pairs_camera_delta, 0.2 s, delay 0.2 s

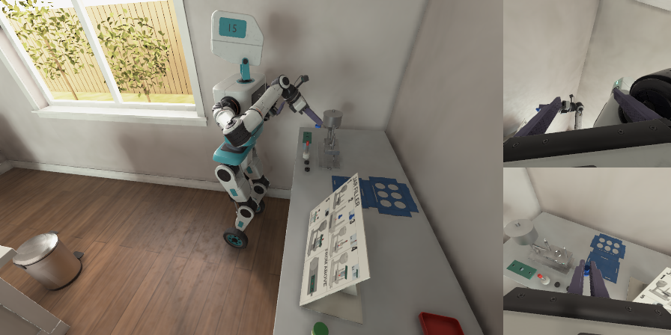R 314 -215 1060, 74 52 42, 4 60 -80, 12. L 147 -446 1409, 18 -27 -95, -67 -74 8, 128. Base. Camera 823, -6 -80 -60

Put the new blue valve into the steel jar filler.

R: position x=+0 y=+0 z=+0 rotation rx=+0.0 ry=+0.0 rz=-0.1 grip=-12 | L: position x=+0 y=+0 z=+0 rotation rx=-0.1 ry=+0.1 rz=+0.0 | base forward=+0 left=+0 turn_left=+8.7
